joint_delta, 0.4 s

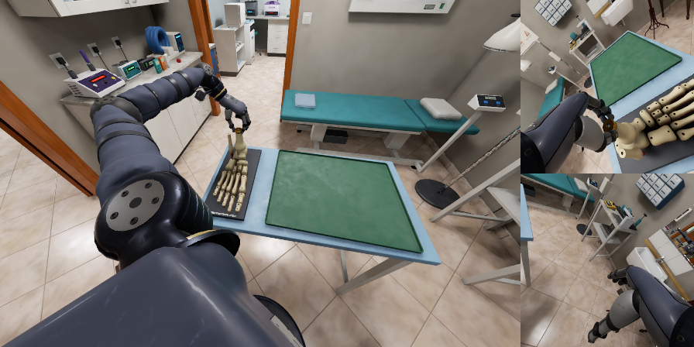R joints 40 124 -41 121 100 -45 23, 383 -493 285, 0 0 -100, 99 -17 0, 96, tips 15 -12 123, 21 106 124, 4 106 125, -13 107 122, -28 104 102. L joints 99 92 -98 72 125 -77 -72, 421 595 187, 0 -1 -100, -68 73 0, 19, tips 18 -30 124, 24 -63 125, 7 -65 125, -11 -43 56, -22 -42 51. Torso joints 720. Base. Head 51 48. Camera 100 61 591, 43 52 -74, 77 -63 0

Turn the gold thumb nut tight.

R499499501500499500501500t500500500 L494471502456520450425485t490468485i497514495m499515494r500500500l500500500 B500500500 E500500
